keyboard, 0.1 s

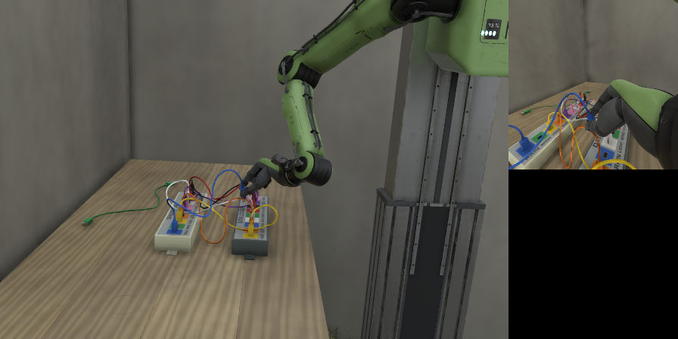R -8 401 1238, -68 72 17, -12 -33 93, 3, tips 15 34 125, 17 58 126, 6 45 63, -10 44 55. Base. Camera 543, 1 27 96, 100 -4 0

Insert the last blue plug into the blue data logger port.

> f9 w1 e1 x3
